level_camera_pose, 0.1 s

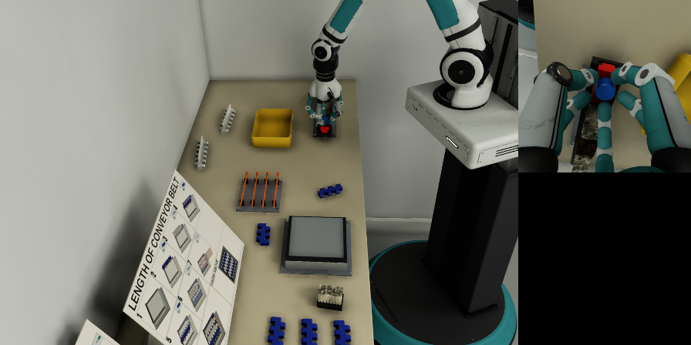R 157 967 1485, 0 100 0, -70 0 71, 35, tips 0 -25 147, 24 -8 147, 15 20 146, -15 21 147, -25 -8 147. Base. Camera 1056, -4 62 78, 100 6 0
R539742621500600500430500571035t500500500i500500500m500500500r500500500l500500500 B500500500

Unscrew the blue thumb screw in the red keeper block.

R539742621500600500469500595035i501500500m501501500
